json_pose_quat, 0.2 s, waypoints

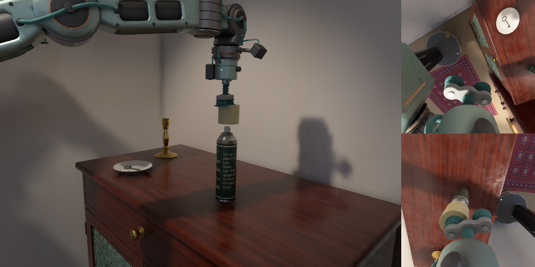R 713 -399 247, 0 0 -100, -93 -36 0, 0. L 383 -64 392, 0 -4 -100, 74 -67 3, 40. Camera 221 -872 303, 65 74 -18, 75 -66 1
{"right": {"position": [0.713, -0.399, 0.247], "rotation": [0.000, 0.824, -0.567, -0.003], "gripper": 0.000}, "left": {"position": [0.383, -0.064, 0.392], "rotation": [0.019, 0.913, 0.408, -0.008], "gripper": 0.040}}

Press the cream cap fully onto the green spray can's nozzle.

{"right": {"position": [0.712, -0.396, 0.235], "rotation": [0.011, 0.824, -0.567, -0.010]}, "left": {"position": [0.382, -0.064, 0.392]}}
